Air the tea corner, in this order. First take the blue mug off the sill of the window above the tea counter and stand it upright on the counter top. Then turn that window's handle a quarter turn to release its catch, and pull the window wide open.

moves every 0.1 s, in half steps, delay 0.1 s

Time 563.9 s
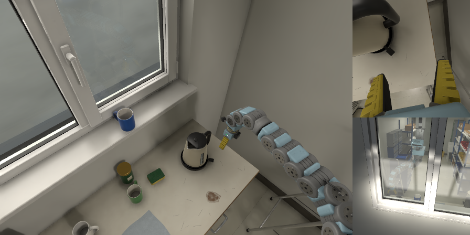C549 R577758429500600500572500569092e605681381

hold
R500498500
R500490500e500490500
R500480500e500480500
R498470500e500470500
R498462500e500462500
R500454500e500456500
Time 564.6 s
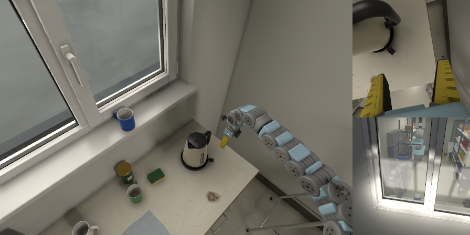C549 R577754429500600500572500569092e605677381

R500448500e500450500
R500448500e500450500
R500454500e500456500
R502464500e502462502
R500460500e502458500
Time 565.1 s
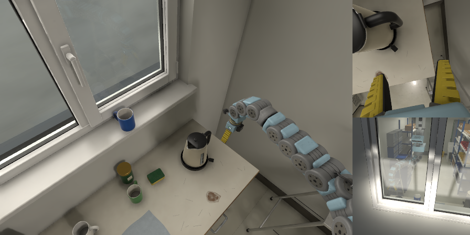C549 R577740429500600500572500570092e605663381

R500454500e500456500
R500456500e500456500
R500458500e500456502
R500458500e500458500
R500460500e500462500
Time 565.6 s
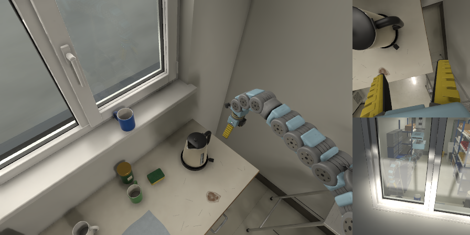C549 R577729429500600500572500569092e605651381

R500460500e500460500
R500464502e500464502
R500462500e500464500
R500460500e500460500
R500460500e500458500
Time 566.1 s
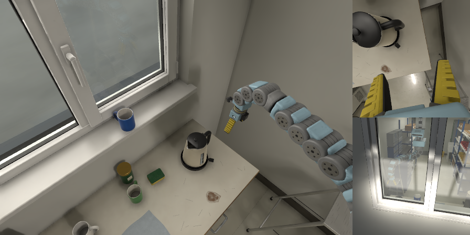C549 R577718429500600500572500569092e606641381

R500460500e500458502
R500460500e500460500
R500462500e500462500
R500464500e500462500
R500470500e500472500
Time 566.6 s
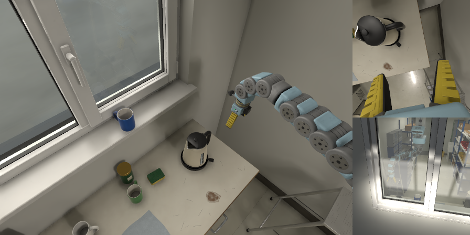C549 R577706429500600500572500569092e605629381

R500476500e500478500
R500482500e500478502
hold
hold
hold
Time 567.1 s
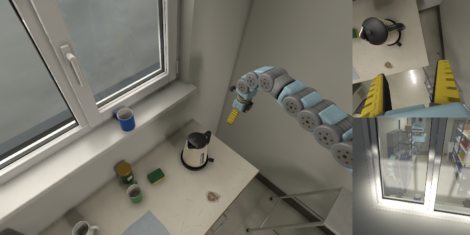C549 R577701429500600500572500569092e605623381

hold
hold
hold
B504500507
B510500519
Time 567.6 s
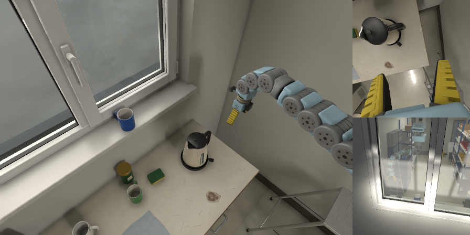C549 R576701429500600500571500570092e604623381

B518500533
B526499546
B532498557
B536497565
B539494569
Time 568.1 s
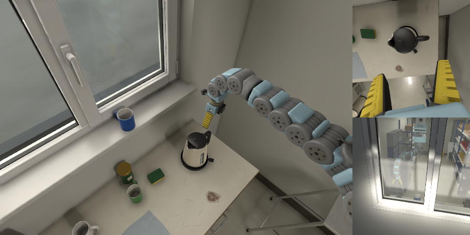C549 R532701422500600500557500582092e569623380

B540492571
B538491569
R498500498 B534489565
B529489557
B524490547
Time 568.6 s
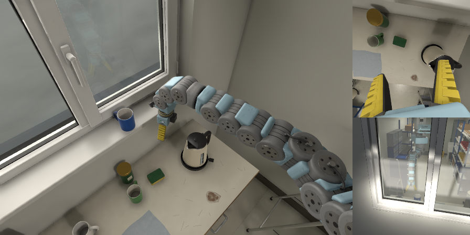C549 R479701403500600500534500594092e526623372

B517491535
B510494522
hold
hold
hold
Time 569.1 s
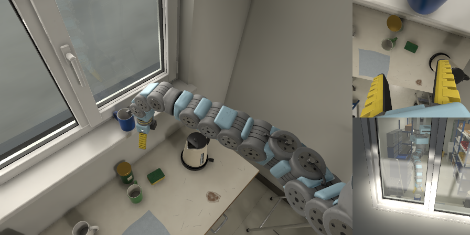C549 R466701396500600500527500596092e514623368

hold
hold
R493472509502498512500
R485446520506498527500
R485440528507498532500
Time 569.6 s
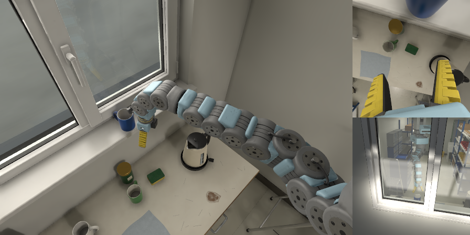C549 R465695398490599503527500596092e521621369

R482446525507496533500
R479450531507496535500
R478458535507496535500
R476468535507496535500
R474474538506496537500
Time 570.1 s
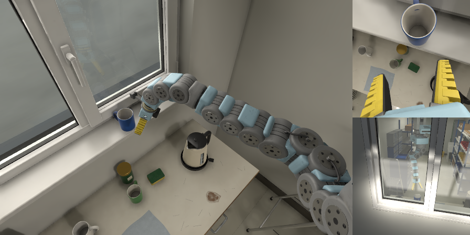C549 R459683406460591509523501597092e535625373

R471482542508496538500
R473490542508496538500
R470494546508496538500
R473502542507498533500
R483504528507500521500
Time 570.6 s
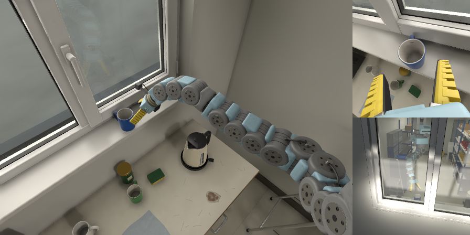C549 R452680417435575512519501598092e540635376

hold
R498500502
R500500502500500502500
R500500500
R496502499
